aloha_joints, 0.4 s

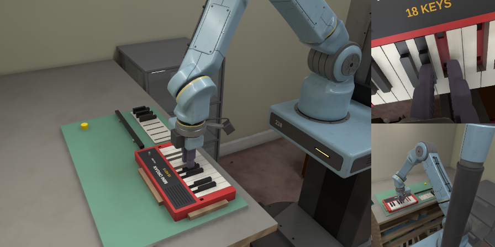R joints 1 43 14 104 -30 42 13, 567 70 54, 0 -4 -100, 2 -100 4, 14. Torso joints 524. Base. Camera 855 626 514, -39 -78 -49, -90 44 0
[0.018, 0.745, 0.242, 1.811, -0.530, 0.736, 0.232, 0.20, 0.524, 0.000, 0.000, 0.000]

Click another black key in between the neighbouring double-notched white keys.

[0.037, 0.716, 0.249, 1.810, -0.529, 0.774, 0.199, 0.20, 0.523, 0.000, 0.000, 0.000]
